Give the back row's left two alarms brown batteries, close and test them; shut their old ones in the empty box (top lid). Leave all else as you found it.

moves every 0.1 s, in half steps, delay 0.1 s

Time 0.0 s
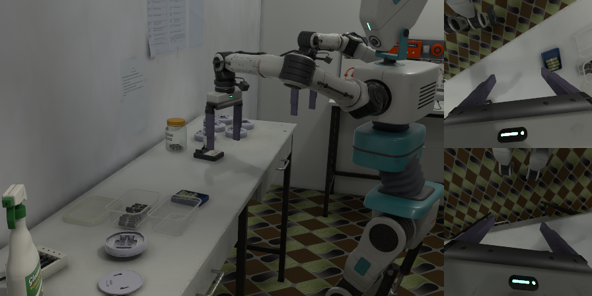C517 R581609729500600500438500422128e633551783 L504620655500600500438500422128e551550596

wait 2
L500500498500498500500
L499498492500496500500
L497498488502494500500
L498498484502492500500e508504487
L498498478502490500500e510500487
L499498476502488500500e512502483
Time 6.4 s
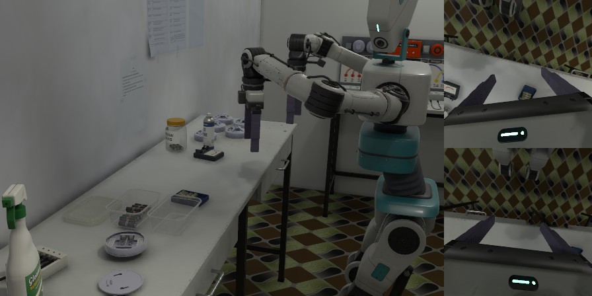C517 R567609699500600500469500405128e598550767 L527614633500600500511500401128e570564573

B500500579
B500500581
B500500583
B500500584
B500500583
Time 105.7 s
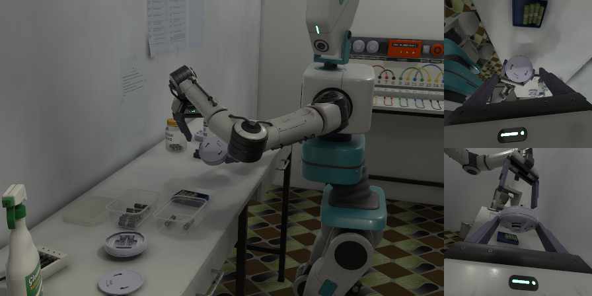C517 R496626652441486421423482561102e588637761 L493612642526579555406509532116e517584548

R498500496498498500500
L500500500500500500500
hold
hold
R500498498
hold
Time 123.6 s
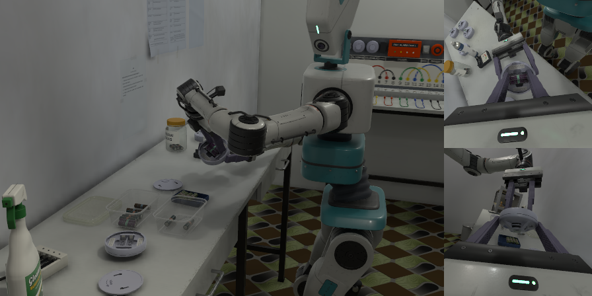C517 R495625650442485420422483560102e586638759 L499619651529577557561530427049e516581549

L490474481
L490474483
L490480481500502502500
L482492460495510511500
L473508433492520521500
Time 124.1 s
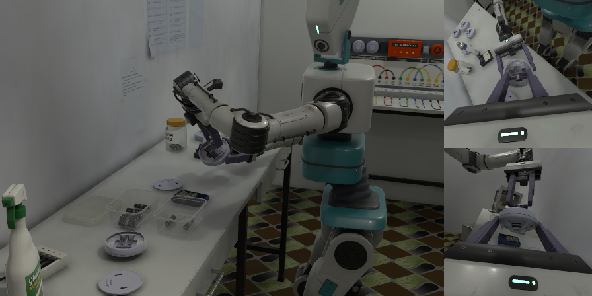C517 R495626650441485420422483560102e587638759 L496614645529578556559531426049e517579547

L462530407484530530500
L454548390480540538500
L451554382475546539500
L451554380474548537500e521496476
L453554380472550533500e523494478
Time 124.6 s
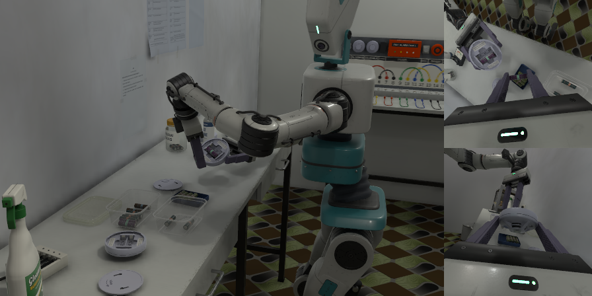C517 R495626650441486420422483560102e587638759 L485624618517593534521530407049e522579542

L453552380470550531500
L454548386471548527500
L459542399471544521500
L470532428478532514500
L483520458487520509500
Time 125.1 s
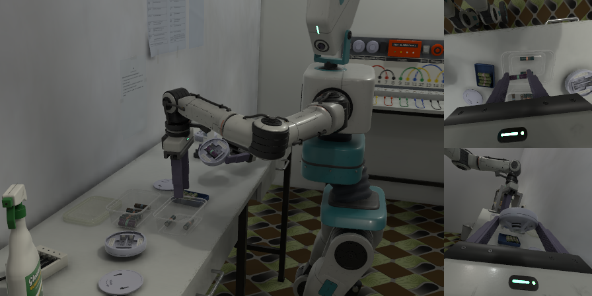C517 R495626650441486420422483560102e587638759 L473637588503600505474505404049e528579537

L492508481493510505500
hold
L500500500
hold
hold
L500500500
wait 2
L498520500
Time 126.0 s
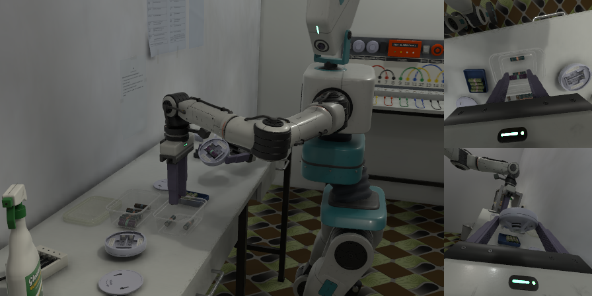C517 R495626650441485420422483560102e587638759 L472638584500600501468500405049e529580536

L498542498
L500560498498502500500
L500566498
L500554500
L500534500502500502510
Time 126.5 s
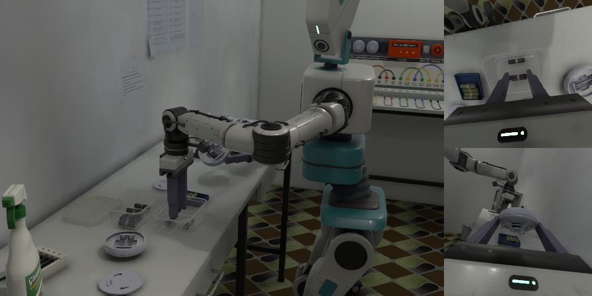C517 R495626650441486420422483560102e587638759 L472650584500600500467500406049e529583536

L500516500500500502508
L500506500500500500500
hold
hold
hold
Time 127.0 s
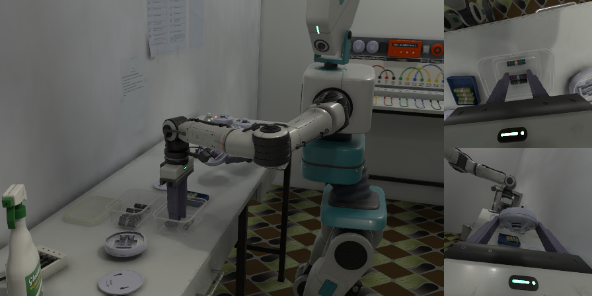C517 R495626650441485420422483560102e587638759 L471655584500600500467500406049e529584536

hold
hold
hold
hold
L500488500
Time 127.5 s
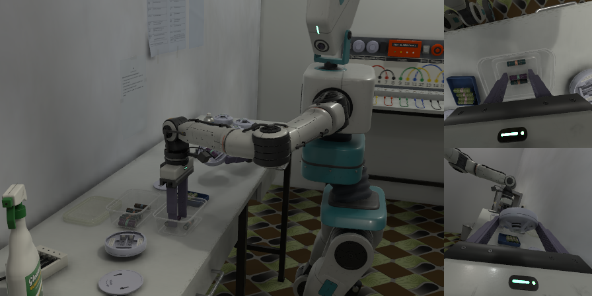C517 R495626650441485420422483560102e587638759 L471655584500600500467500406057e529584536

L500474500
L500456502500498500500
L503440510502496498500e496482502
L512436534509486495500e491480505
L522442559515474492500
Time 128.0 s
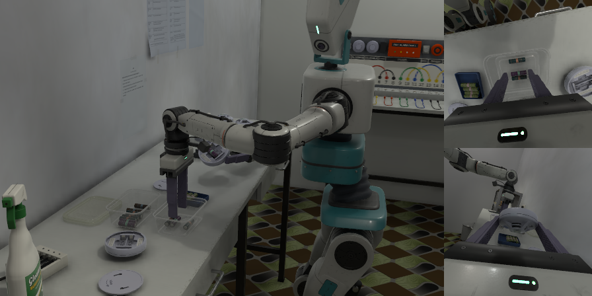C517 R495626650441485420422483560102e587638759 L472646585500600501468501405057e529582536

L530450588522462484500
L538456609527454479500
L541458619529450475500
L543458622527450471500
L543456622526452467500e475496523
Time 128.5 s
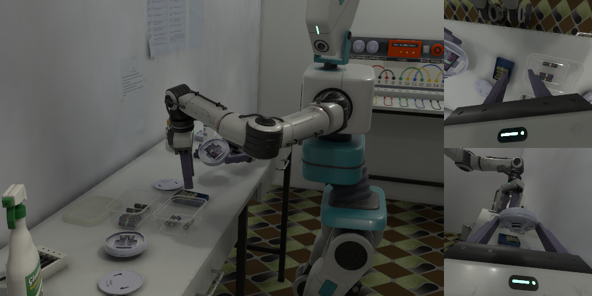C517 R495626650441485420422483560102e587638759 L480632609511597523505522403057e524580540

L541456619526452465500
L538458611522456464500
L535464597520462468500
L524472569515474476500
L513484542510484483500
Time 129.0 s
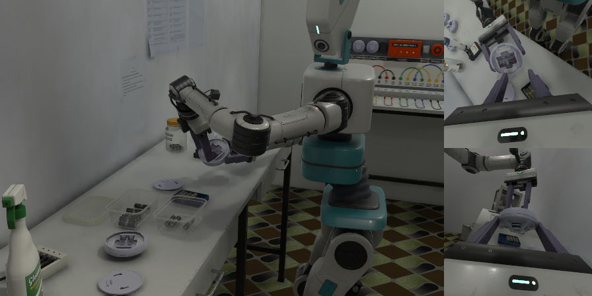C517 R495626650441486420422483560102e587638759 L490621640523584550552532421057e518581546

L506492519
L501498506
hold
hold
hold
hold
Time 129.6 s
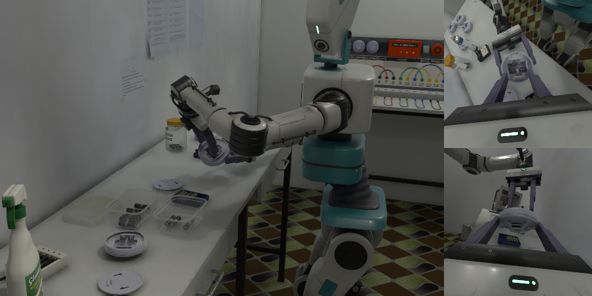C517 R495626650441485420422483560102e587638759 L492619645526580555560531426057e517581548

hold
L505508507500498500500
L510516515
L512522519498498498500
L510522519
L508520515
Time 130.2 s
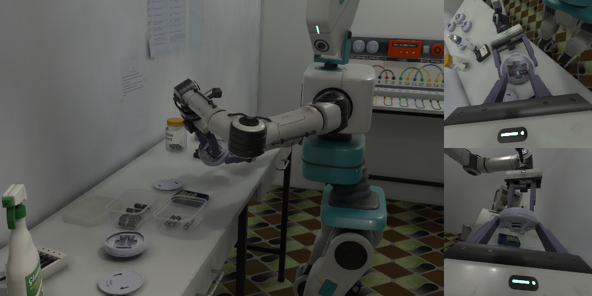C517 R495626650441485420422483560102e587638759 L494622649526580555561530427057e516582548

L505514509
L502506504
L500502502500500500460
L500502500500500500460
L500502500500500500460
hold
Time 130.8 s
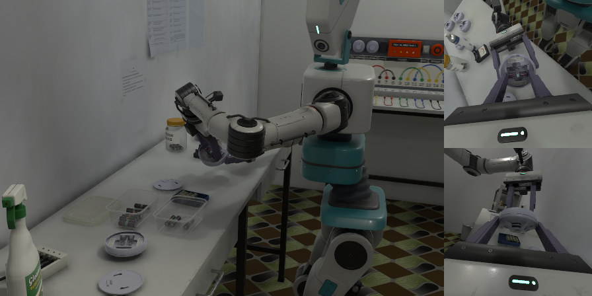C517 R495627651441486420422483561102e587638759 L495625650526580555561530427057e515583549

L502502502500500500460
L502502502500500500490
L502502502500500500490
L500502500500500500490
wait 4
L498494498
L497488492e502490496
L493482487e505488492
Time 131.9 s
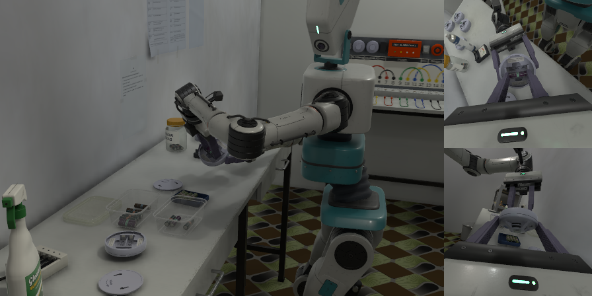C517 R495626650441485420422483560102e587638759 L495624650526579555561530427047e516583549

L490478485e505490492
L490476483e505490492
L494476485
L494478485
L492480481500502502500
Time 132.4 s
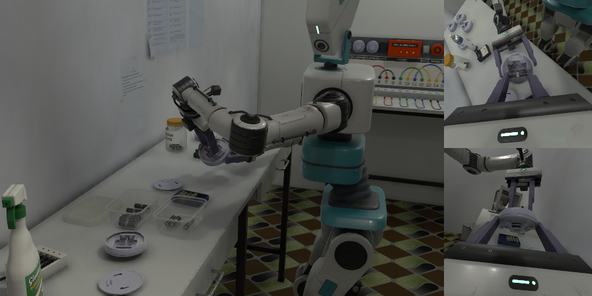C517 R495626650441485420422483560102e587638759 L493619646526580555561531427049e517581548

L486490462495508509500
L479504437490518517500
L474524409485532528500
L470542390480542536500
L469548380476548538500
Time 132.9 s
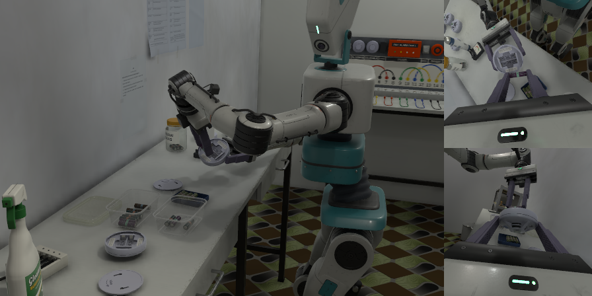C517 R495626650441485420422483560102e587638759 L489619632522586546546533418047e520579544

L467548380474550535500
L465548379472552531500e525494475
L465546379471552527500
L468542388471550523500
L473538400472544519500
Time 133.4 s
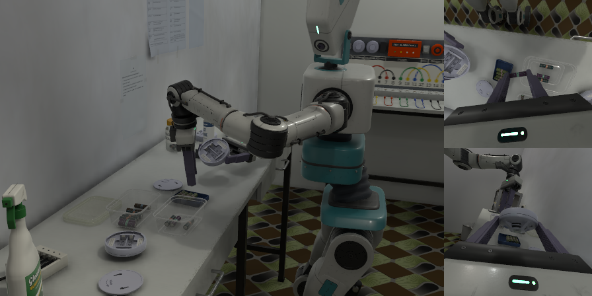C517 R495626650441485420422483560102e587638759 L480631600508598517494518402047e528579537

L480526429478532514500
L489516458487520509500
L496508481494510503500
hold
L500500500
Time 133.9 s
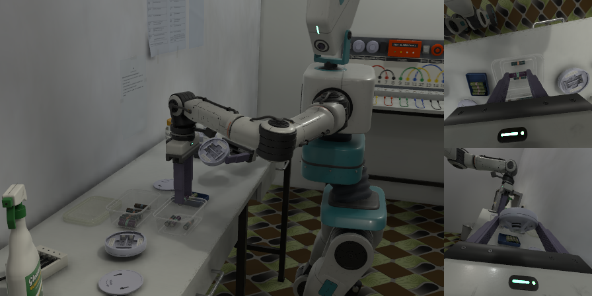C517 R495626650441485420422483560102e587638759 L476638583500600500467500405047e532580534

hold
hold
L500500500
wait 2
L500520500
L498542500502502500500
L498560498
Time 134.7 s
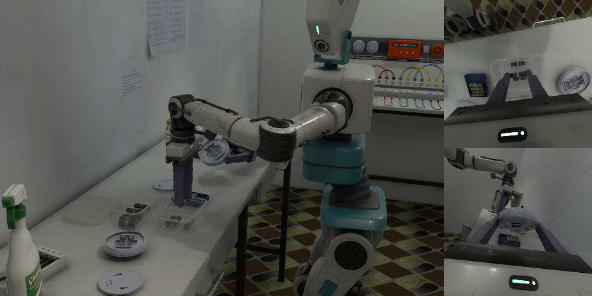C517 R495626650441485420422483560102e587638759 L476641583500600500467500405047e532580534

L498566498
L500554500
L500536500500500502510
L500518500
hold
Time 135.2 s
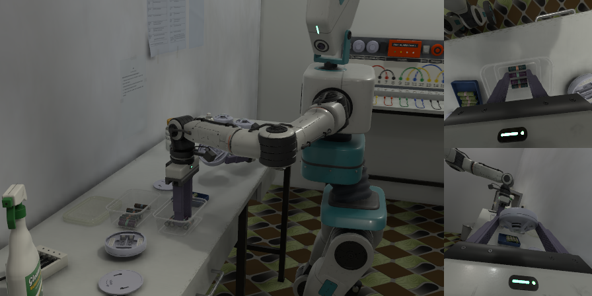C517 R495626650441485420422483560102e587638759 L475654582500600500467500406047e533583533

hold
hold
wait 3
L500490500
L500478500
L500460502500502500500
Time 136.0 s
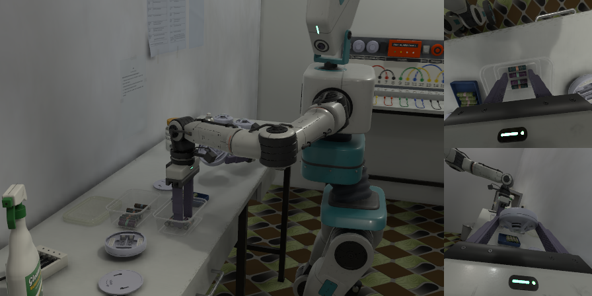C517 R495626650441485420422483560102e587638759 L475654582499600500467500406057e533583533

L498446504500506500500
L487448513500520500500e483482510
L471460521500538500500e467486524
L456476533500560498500
L445490544500578500500
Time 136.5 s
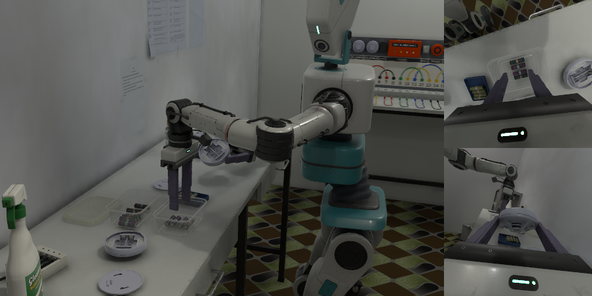C517 R495626650441485420422483560102e587638759 L472642585499600501453500412057e530580535

L438498549500586502500
L434500551498590502500
L434500551498592502500
L436500551500590502500e452492565
L441500546500584502500
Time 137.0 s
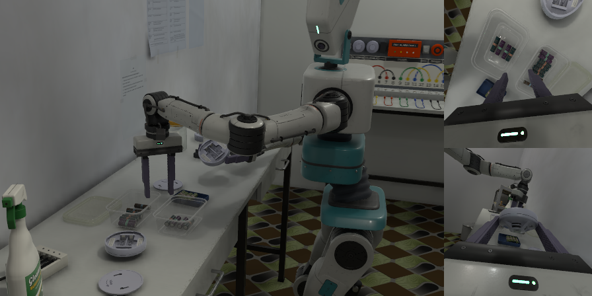C517 R495626650441485420422483560102e587638759 L456640598500600500404500472057e514581551

L447498538500572502500
L463498528500552502500
L478498518502532502500
L489500507502516502500
hold
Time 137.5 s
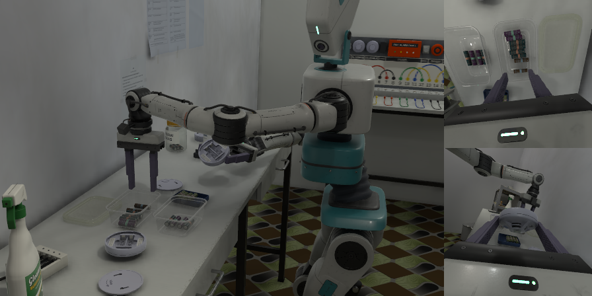C517 R495626650441485420422483560102e587638759 L444640607501600500404500529057e506580565

hold
hold
hold
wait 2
L498520500498498500500
L496540500
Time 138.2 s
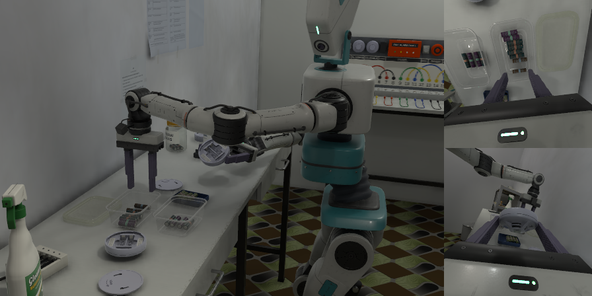C517 R495626650441485420422483560102e587638759 L443640607500600501405500531057e506580565

R500500500 L498554500
L500556500
L500544500
L498526500
L500512498
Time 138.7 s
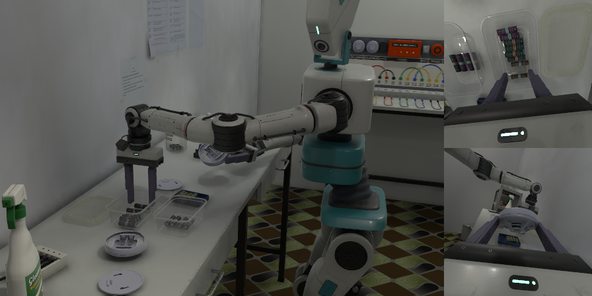C517 R495626650441485420422483560102e587638759 L443653607500600500405500531057e506585566

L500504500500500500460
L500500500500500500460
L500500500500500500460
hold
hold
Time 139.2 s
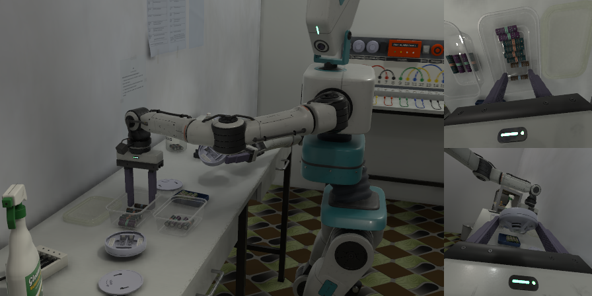C517 R495626650441485420422483560102e587638759 L443654607500600500405500531051e506586566

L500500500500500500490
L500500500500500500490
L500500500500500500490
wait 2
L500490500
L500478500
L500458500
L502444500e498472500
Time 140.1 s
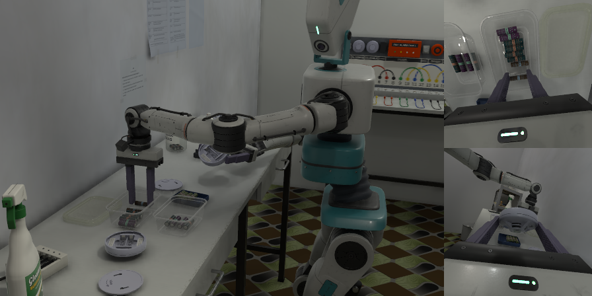C517 R495626650441485420422483560102e587638759 L443651607500600500405500531048e506585566

L504436502e500470498
L509436507502504498500e500468496
L524442519508510497500e503480488
L542448535515518494490e508492483
L567460552523526493490e513500471
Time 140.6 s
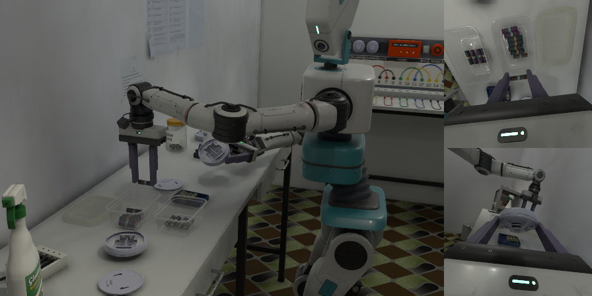C517 R495626650441485420422483560102e587638759 L447635610501600504407500536047e506578564

L583468566531532491490e521504460
L593472571535536492500
L596474573537538492500
L598474575537536494500
L596472575538534498500
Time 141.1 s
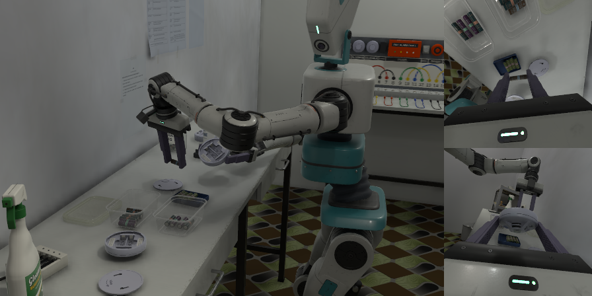C517 R495626650441485420422483560102e587638759 L470626628512594531422490562047e511580555

L589472568536532500500
L576476559532528500500
L554484542524518501500
L531490526516510500500
L515494512508506499500
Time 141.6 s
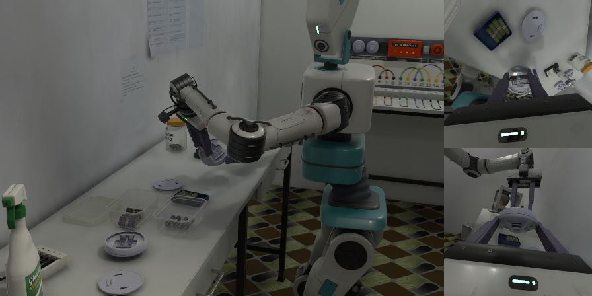C517 R495626650441485420422483560102e587638759 L489620643521583551438471573047e516585549

hold
L500500502
hold
hold
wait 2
L505508507502500500500e502496496
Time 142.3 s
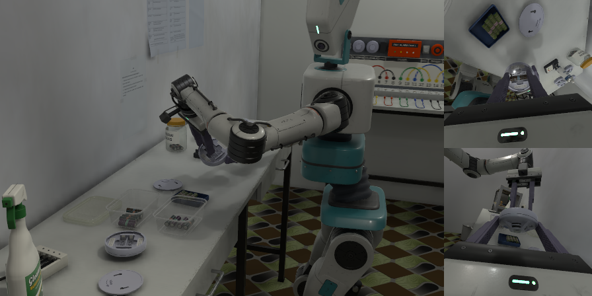C517 R495626650441485420422483560102e587638759 L490620644522582552439469573047e516586549

L509516513
L506520515
L504518515
L505516511
L507514509
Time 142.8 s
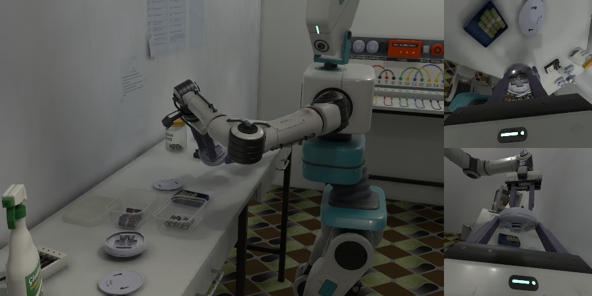C517 R495626650441485420422483560102e587638759 L492624647522582553439469573047e516586549

L509516507
L510520503
L511524505500500500500
L511524505
L508514503
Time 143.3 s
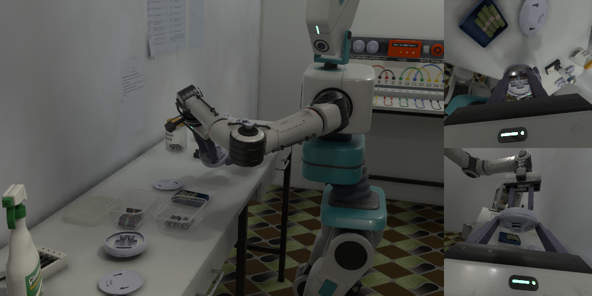C517 R496628651441487420422483560102e587638760 L493628649521581554439467572047e516588549

L504504502498502498510
L500498500
L498494498
L500494498
L500498498
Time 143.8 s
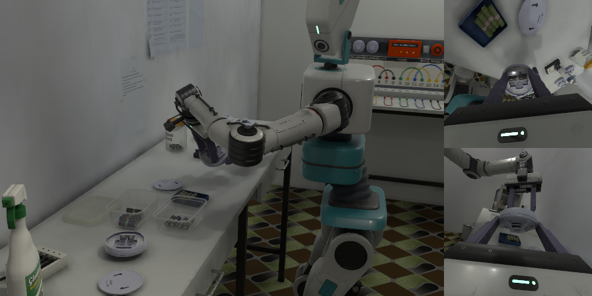C517 R496627650442486420422483560102e587638759 L492626649522581554439468573057e516588550

L500496498502502496500
L500490496505504494500
L497486492505502494500
L497484490
L503486494502498500500
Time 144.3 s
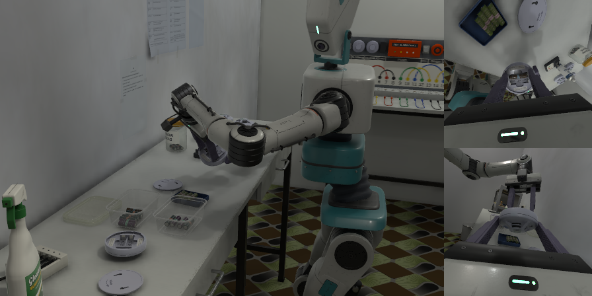C517 R495626650441485420422483560102e587638759 L492624647525579556439468573057e516588550

L508488503504498502479
L509490505506496505500
L509492505508494505500
L508496503508494503500
L504500502
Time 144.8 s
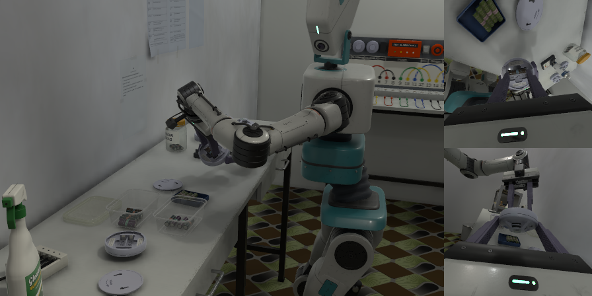C517 R496626650441485420422483560102e587638759 L494621648521577560438463569037e519588546

L503506506502500500500
L503512508
L505520513502500500500
L506526515504500498500
L508530517504502496500
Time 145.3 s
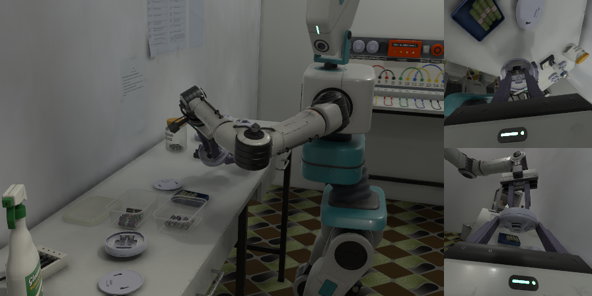C517 R495627651441486420422483560102e587638759 L495624650520576562437461568036e520589545

L510532519502502496500
L510528517495506493500
L511522513487510492500
L509518511487510492500e472494535
L509514509491506495500
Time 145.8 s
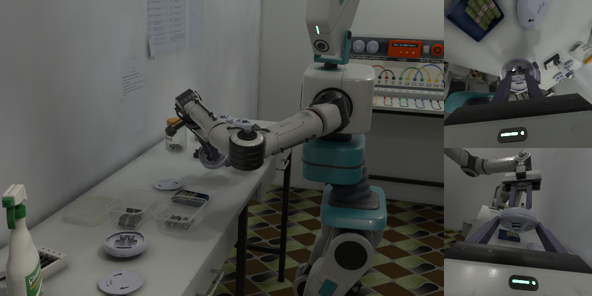C517 R496629652441489420422483561102e588637761 L495627652527577557439468573036e516591550

L509516507498500498500
L509516507506496503500
L506504503504496504500
L502492496500496504500
L499482490498498504500
